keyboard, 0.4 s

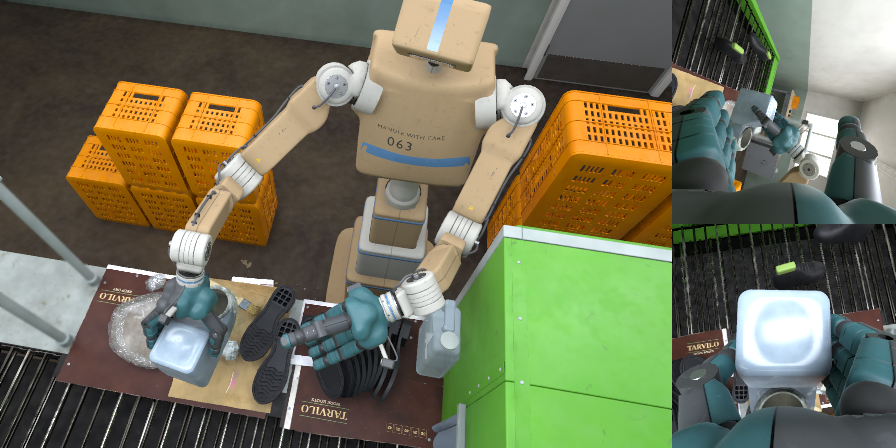R -337 1148 345, -17 86 -48, -95 0 33, 113, tips 0 -71 180, 43 67 184, 14 67 184, -14 67 184, -43 67 184. L -44 997 293, -91 29 -30, -23 -95 -22, 156, tips 0 97 180, 43 -93 183, 14 -93 183, -14 -93 183, -43 -93 183. Camera 1480, 2 86 50, 100 -2 0

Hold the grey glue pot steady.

R> d41 r24 s37 q15 x15 L> a23 f86 s15 k9 e5 j10
